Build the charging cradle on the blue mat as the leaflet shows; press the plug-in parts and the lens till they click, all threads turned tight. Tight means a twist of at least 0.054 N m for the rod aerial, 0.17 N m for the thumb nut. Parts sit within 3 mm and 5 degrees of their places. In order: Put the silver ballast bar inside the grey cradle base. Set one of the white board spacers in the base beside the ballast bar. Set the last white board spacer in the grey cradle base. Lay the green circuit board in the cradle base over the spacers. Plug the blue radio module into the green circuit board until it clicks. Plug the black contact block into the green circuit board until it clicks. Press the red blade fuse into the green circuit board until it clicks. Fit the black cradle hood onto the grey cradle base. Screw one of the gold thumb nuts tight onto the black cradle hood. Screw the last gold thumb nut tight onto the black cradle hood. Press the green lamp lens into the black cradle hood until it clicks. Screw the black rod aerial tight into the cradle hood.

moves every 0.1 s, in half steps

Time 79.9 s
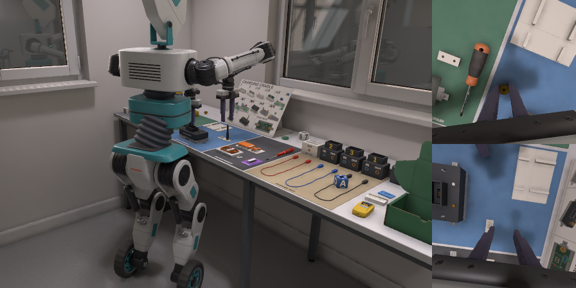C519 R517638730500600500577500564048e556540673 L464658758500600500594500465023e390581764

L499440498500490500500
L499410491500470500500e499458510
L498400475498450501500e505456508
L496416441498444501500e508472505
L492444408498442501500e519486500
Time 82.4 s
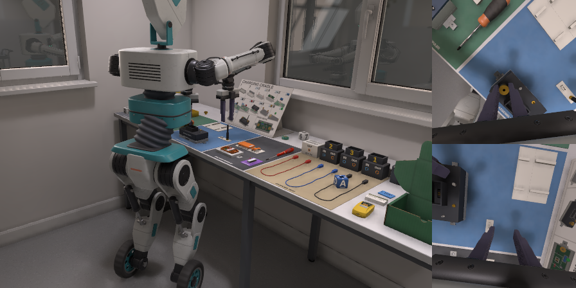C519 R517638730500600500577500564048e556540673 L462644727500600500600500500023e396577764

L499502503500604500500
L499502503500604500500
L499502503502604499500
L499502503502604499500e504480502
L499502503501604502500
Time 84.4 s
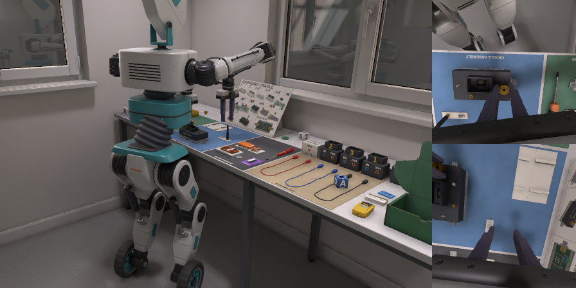C519 R517638730500600500577500564048e556540673 L461644727500600499431501572023e398562766

L500500504502604499500
L500500504500604500510
L499500503500606500508
L501500502502590499500
L501500502502514499500
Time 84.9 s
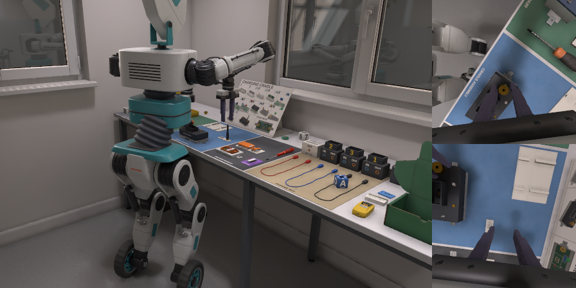C519 R517638730500600500577500564048e556539673 L461644727500600500518500598033e399561766

L500500500500436500500e500500500
L500500500500400500500
L501498502500394500500
L500500500500394500500
L500500500500394500500
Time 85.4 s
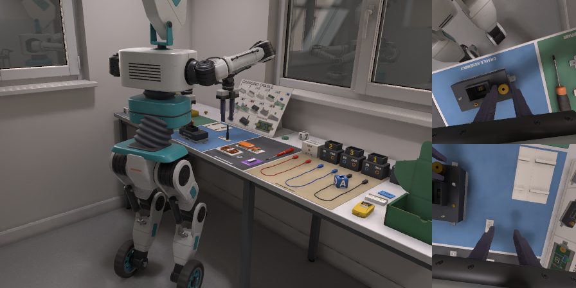C519 R517638730500600500577500564048e556539673 L462644728500600500439500579031e398562766

L500500500500394500500e502504499
L500500500500394500500
L500500500500394500500
L500500500500394500500
L500500500500394500500
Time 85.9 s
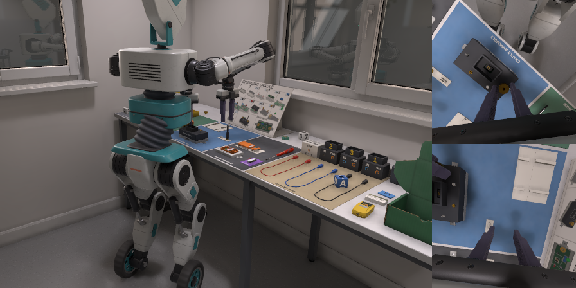C519 R517638730500600500577500564048e556539673 L462644728500600500400501490031e398565766

L500500500500394500500e502506499
L500500500498394501500
L499500498498394501500
L499500498500392500500
L500500500500392500500
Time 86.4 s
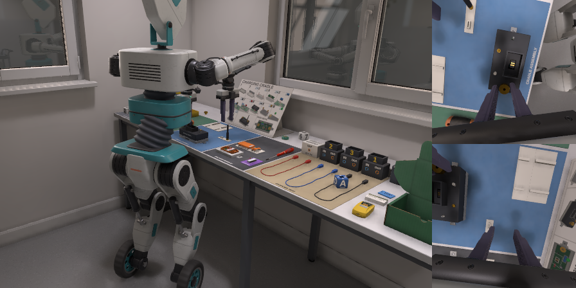C519 R517638730500600500577500564048e556539673 L462644727500600500457500410031e397568765

L499500503500394500500
L500502500500394500500e499510498
L500500500500394500500
L500500500500394500500
L500502500500394500500
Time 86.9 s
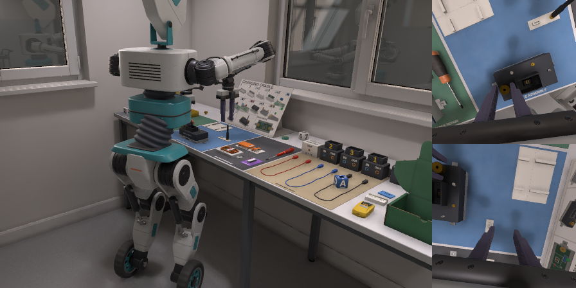C519 R517638730500600500577500564048e556539673 L461644727500600500554500416031e396572765

L500500500500394500500e499512498
L499500498498394501500
L500500500500394500500
L500500500500394500500
L500500500500394500500
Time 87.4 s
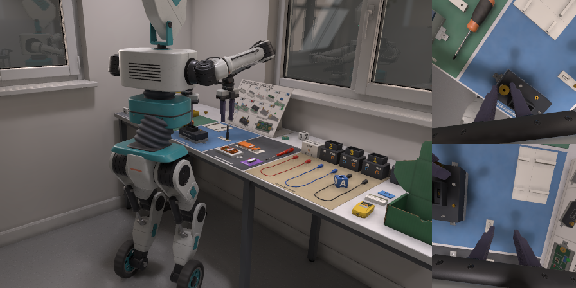C519 R517638730500600500577500564048e556539673 L461644727500600500600500502031e396577764

L500500500500394500500e498514497
L500500500500400500479
L500500500500432500500
L502502499500470500500
L502500499500490500500
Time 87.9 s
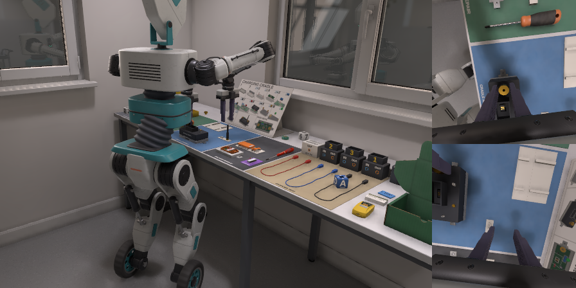C519 R517638730500600500577500564048e556539673 L461644727499600500574501567023e396581763

hold
hold
hold
hold
L503500501500546500500
L503500501500592500500
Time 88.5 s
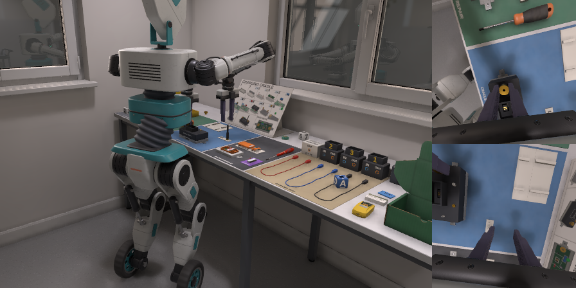C519 R517638730500600500577500564048e556539673 L461644727499600500587501549023e396580763

L503500501499608498500e501474506
L500500500499610498500
L500500500500610500500
L500500500500608500500
L500500500500606500500
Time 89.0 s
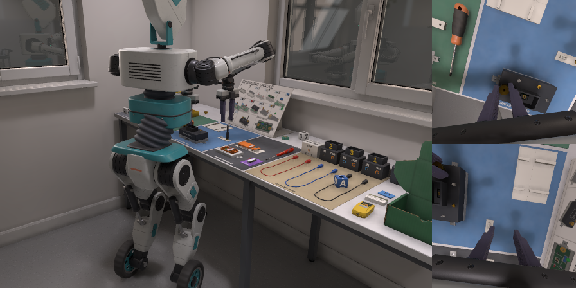C519 R517638730500600500577500564048e556539673 L462645727500600500587500451023e396575764

L500500500500606500500e503476505
L500500500500608500500
L498500501500608500500
L498500501500608500500
L498500501500608500500
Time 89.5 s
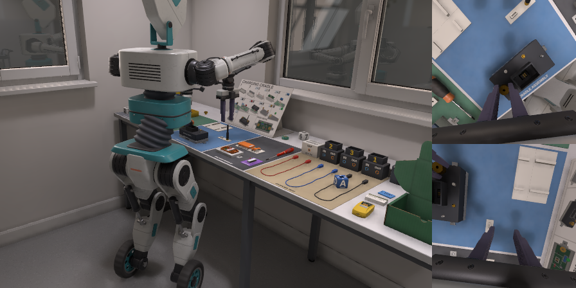C519 R517638730500600500577500564048e556539673 L462645727500600500502500400023e397570765

L498500501500608500500
L499500503500606500500e499482503
L499500503500606500500
L499500503502608499500
L499500503502608499500
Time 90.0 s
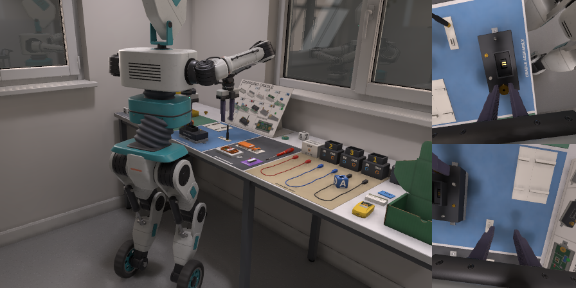C519 R517638730500600500577500564048e556539673 L462645727500600500416500446023e398567765

L499500503502608499500
L499500503502606499500e503482501
L500500504502606499500
L500500504502608499500
L500500504502608499500
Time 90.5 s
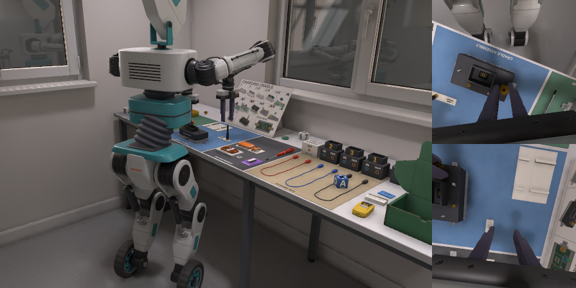C519 R517638730500600500577500564048e556539673 L461645727500600500411500545023e398564766

L502500503500608500500
L502500503500608500500
L501500502502606499500e503482501
L501500502502606499510
L501500502500608500509
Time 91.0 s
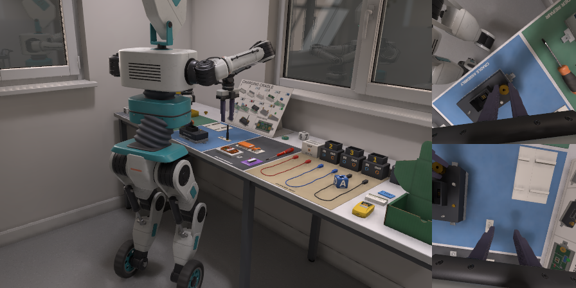C519 R517638730500600500577500564048e556539673 L461645727500600500492500600022e399560765

L501500502500592500500
L501500502500516500500
L500500500500436500500
L500500500500400500500
L500500500502394499500e500504500
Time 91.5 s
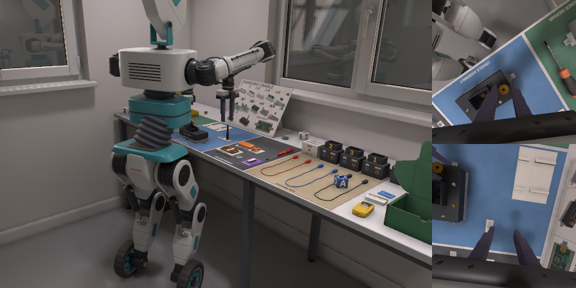C519 R517638730500600500577500564048e556539673 L462645727500600500466500594031e399562765

L500500500502394499500
L500498500500394500500
L498500501500394500500
L500502500500394500500
L500500500500394500500e497508499
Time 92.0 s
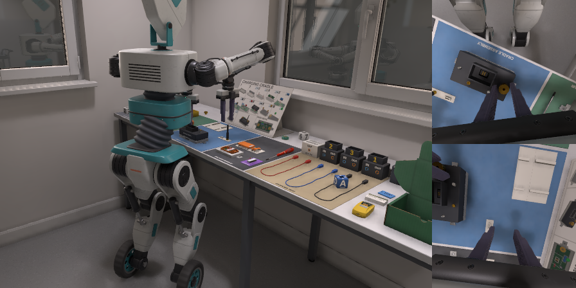C519 R517638730500600500577500564048e556540673 L462645727500600500402500521031e398564766

L500500500500394500500
L500502500500394500500
L500502500500394500500e500510500
L500498500500394500500
L499498498500394500500
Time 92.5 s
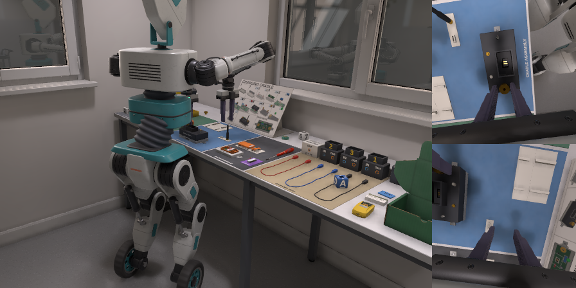C519 R517638730500600500577500564048e556539673 L462644727500600500431500428031e397567765

L500500500500392500500
L500500500500392500500e497510499
L500500500500394500500
L500500500500394500500
L500500500500394500500e497514499
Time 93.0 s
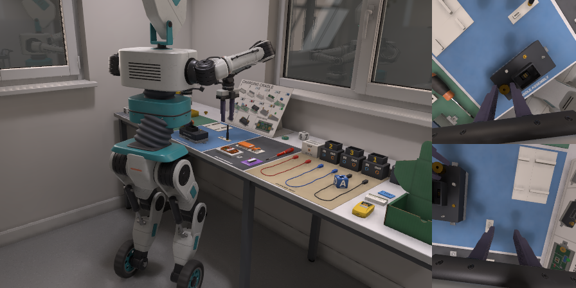C519 R517638730500600500577500564048e556539673 L461644727500600501526501403031e397571765

L500500500500394500500
L500500500500394500500
L500500500500394500500e499512498
L500502500500394500500
L500500500500394500500
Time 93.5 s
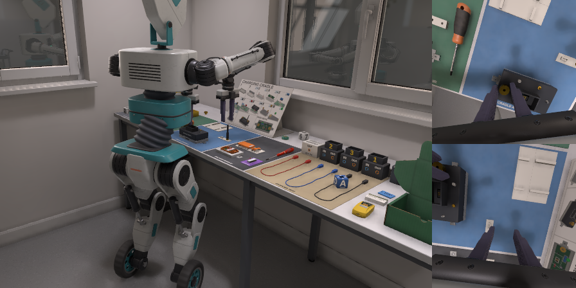C519 R517638730500600500577500564048e556539673 L461645727499600501596501471031e397575764

L500500500499394498500
L500500500499394498500e495516496
L500500500500394500500
L500500500500400500479
L500500500500432500500
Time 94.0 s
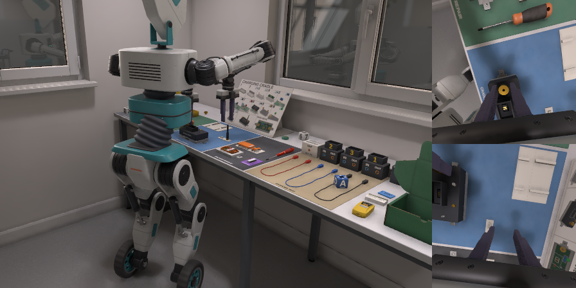C519 R517638730500600500577500564048e556539673 L461644727500600500578500562031e396580763

L500500500500470500500
L502500499500490500500
hold
hold
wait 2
L503500501500546500500e499486506
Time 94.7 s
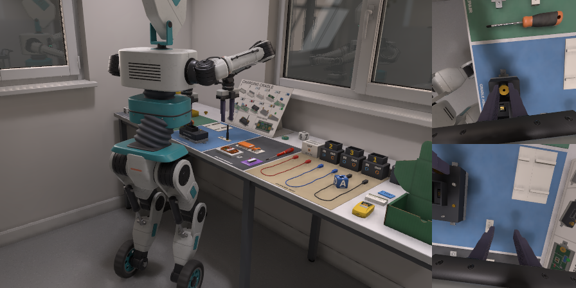C519 R517638730500600500577500564048e556539673 L461645727500600500573500568022e396581763

L503500501500592500500
L501500502500608500500
L500500500500610500500
L500500500500610500500e503476505
L500500500500608500500
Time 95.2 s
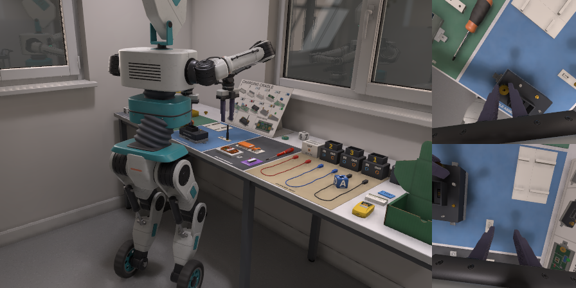C519 R517638730500600500577500564048e556539673 L462645727500600500598500479022e396576764

L500500500500606500500
L500500500500606500500
L500500500500608500500
L498500501500608500500e504478502
L498500501500608500500
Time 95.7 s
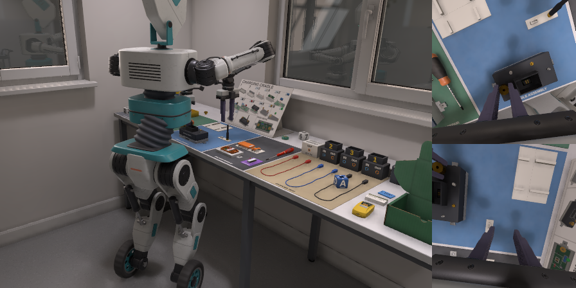C519 R517638730500600500577500564048e556539673 L462645727500600500533500405022e397571765

L498500501500608500500
L498500501500608500500
L499500503500606500500
L499500503500606500500e501484502
L499500503500608500500
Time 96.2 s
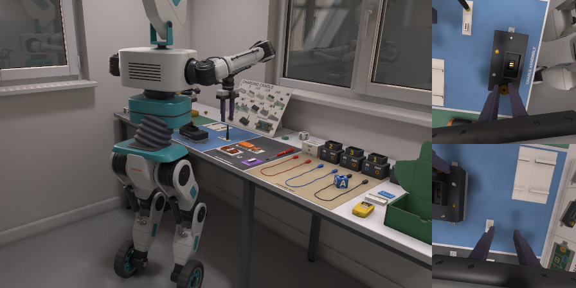C519 R517638730500600500577500564048e556539673 L462645727500600500436500423022e397567765

L499500503500608500500
L499500503502606499500
L500500504502606499500e504484500
L500500504502608499500
L500500504502608499500
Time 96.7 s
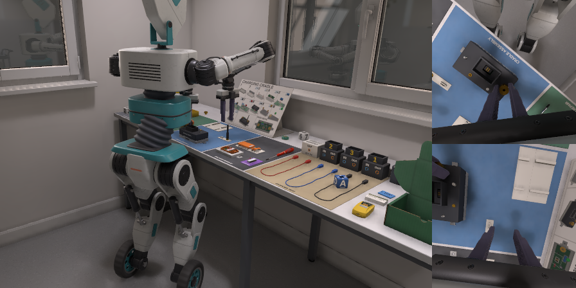C519 R517638730500600500577500564048e556539673 L461645727500600500401500515022e398564765

L500500504502608499500
L502500503502608499500
L502500503500606500500e503484501
L502500503500606500500
L502500503499608498510
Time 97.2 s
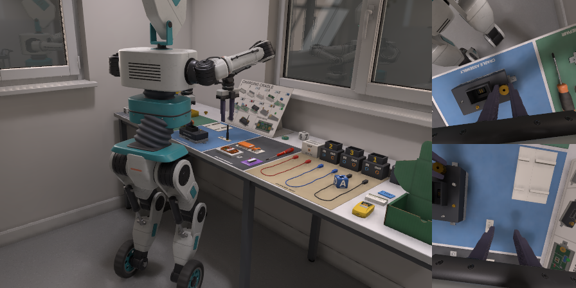C519 R517638730500600500577500564048e556539673 L461645727499600500462500593022e399561765

L502500503499608498509
L502500503500592500500
L503500501500516500500
L502500499499436498500e500498500
L500500500499400498500
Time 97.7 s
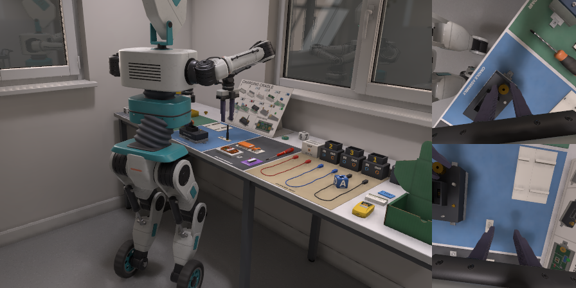C519 R517638730500600500577500564048e556539673 L462645727500600500496500600031e399560765

L498500501500394500500
L499500498500394500500
L502500499500394500500
L500500500500394500500
L498500501500392500500
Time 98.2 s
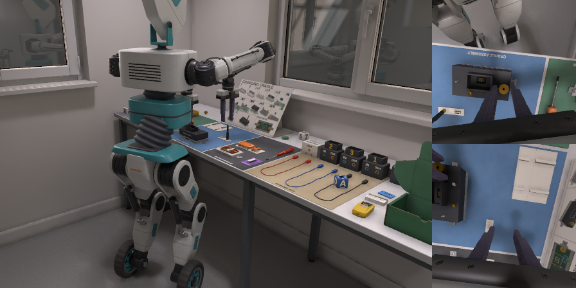C519 R517638730500600500577500564048e556539673 L462645727501600500413501550031e398563766

L500500500500392500500e503504498
L500500500501394502500
L500502500500394500500
L500502500500394500500
L500500500500394500500
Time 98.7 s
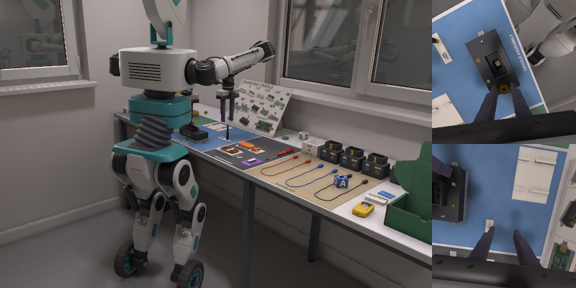C519 R517638730500600500577500564048e556539673 L461645727500600500413500451031e398566765

R500500500 L500498500500394500500e502506499
L500500500500394500500
L500500500500394500500
L500500500500394500500
L500500500500394500500
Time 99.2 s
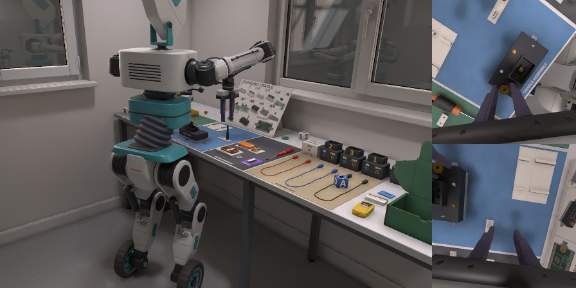C519 R517638730500600500577500564048e556539673 L462645728500600501495501400031e397569765

L500500500500394500500
L500500500500394500500e497508499
L500500500500394500500
L500500500500394500500
L500500500499394498500
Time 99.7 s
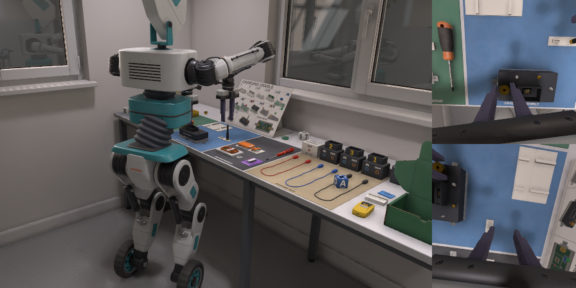C519 R517638730500600500577500564048e556539673 L462645727500600501583501443031e397573765

L500502500499394498500
L500500500500394500500e498516497
L500500500500394500500
L500500500500394500500
L499500498500400500479e498516497
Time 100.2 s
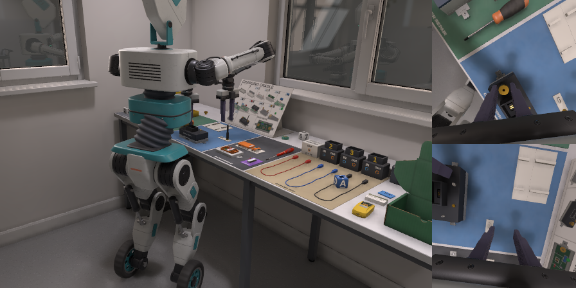C519 R517638730500600500577500564048e556539673 L461645727500600500591500541031e396579763

L500500500500432500500
L500500500500468500500
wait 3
L501500502500500500500
hold
hold
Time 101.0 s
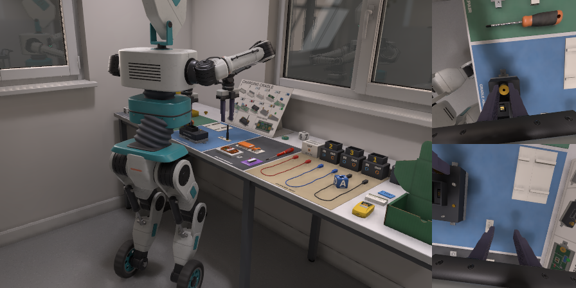C519 R517638730500600500577500564048e556539673 L461645727500600500573500568023e396580763

L501500502500546500500
L501500502500592500500
L501502502500606500500e503478505
L501502502500608500500
L501500502500608500500
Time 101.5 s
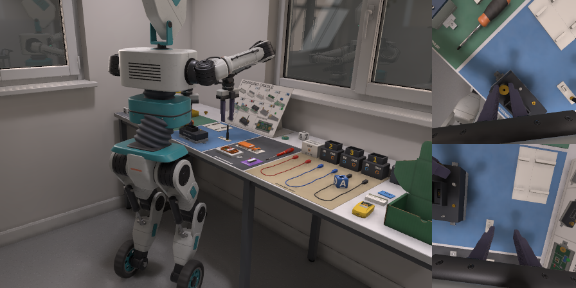C519 R517638730500600500577500564048e556539673 L461645727500600500600500500023e396576764

L500500500500608500500
L500500500500608500500e500480504
L500500500500608500500
L500500500500608500500
L498500501500606500500
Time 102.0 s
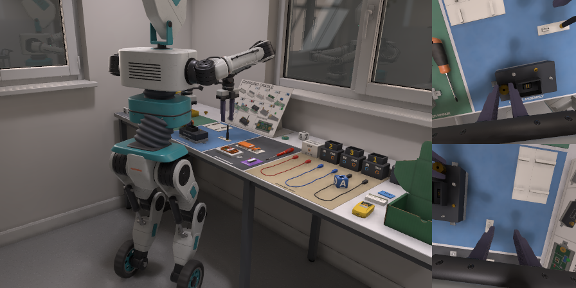C519 R517638730500600500577500564048e556539674 L462645727500600500551500414023e397572765

L499500503500606500500e502478503
L499500503500608500500
L499500503500608500500
L499500503500608500500
L499500503500606500500
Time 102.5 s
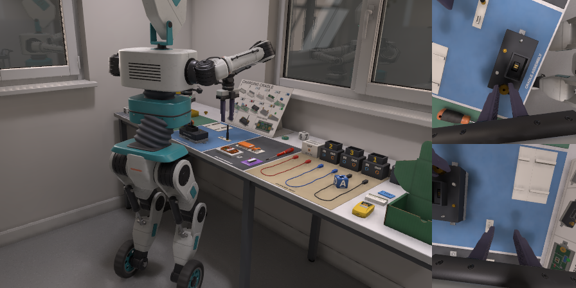C519 R517638730500600500577500564048e556539673 L462645727500600500453500412023e397568765

L499500503500606500500e503484501
L499500503500608500500
L499500503502608499500
L499500503502606499500
L499500503502606499500
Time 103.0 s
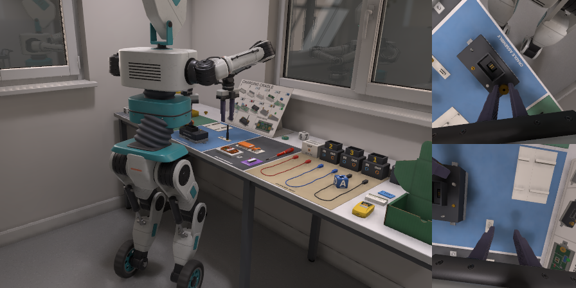C519 R517638730500600500577500564048e556539673 L462645727500600500400500495023e398565765

L499500503502608499500e504484500
L500500504500608500500
L502500503500608500500
L502500503502606499500
L501500502501606497500e500488500
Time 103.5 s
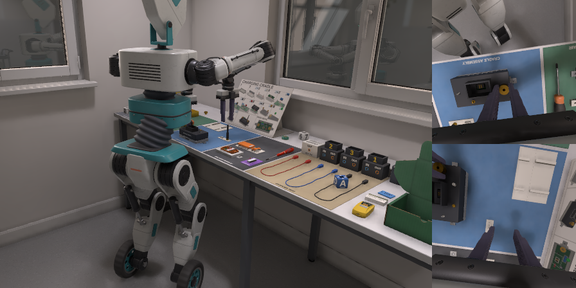C519 R517638730500600500577500564048e556539673 L461645727500600500444500583023e399562765

L501500502499608498510
L501500502500608500508
L501500502500592500500
L501500502500516500500
L500502500500436500500e498500501
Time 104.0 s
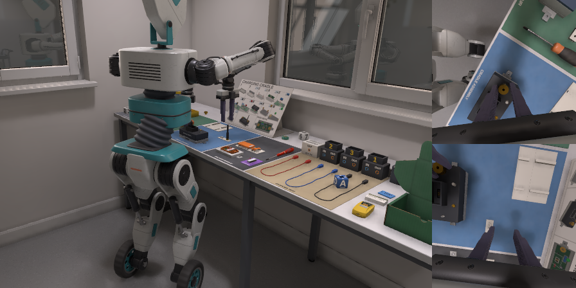C519 R517638730500600500577500564048e556539674 L462645727500600500513500599031e399560765

L500500500500400500500
L500500500500394500500
L500500500500394500500
L500500500500394500500
L500500500500394500500e502504499
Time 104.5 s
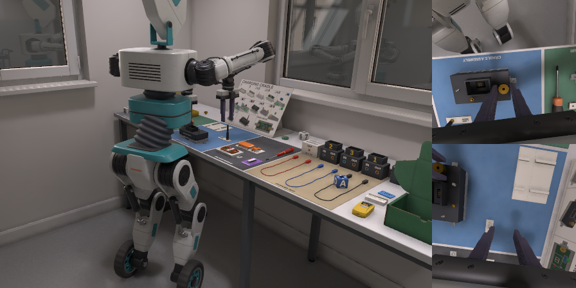C519 R517638730500600500577500564048e556539673 L462645728500600500425500566031e398563766

L499500498500394500500
L499500498500394500500
L500500500500392500500
L500500500500394500500
L500500500501394502500
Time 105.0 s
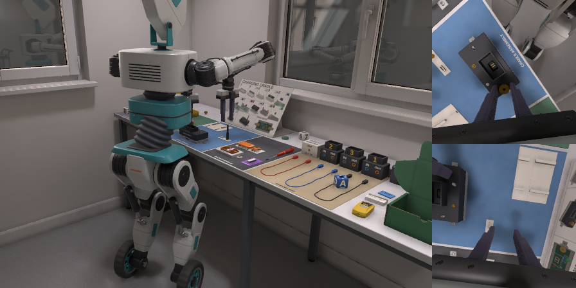C519 R517638730500600500577500564048e556540673 L461645727501600500405500470031e398565766

L500500500500394500500
L500500500500394500500e497508499
L500500500500394500500
L502502499500394500500
L500502500500394500500
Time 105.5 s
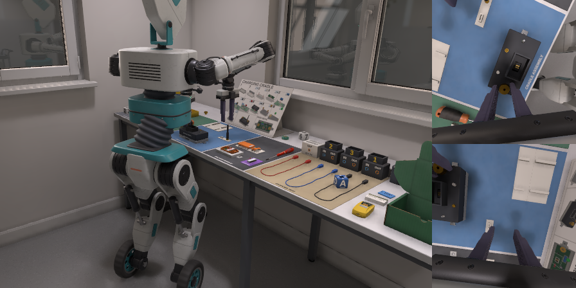C519 R517638730500600500577500564048e556539673 L462645727500600500475500403031e397569765

L498500501498394501500e499510498
L500500500500394500500
L500500500500394500500
L500500500500394500500
L500500500500392500500
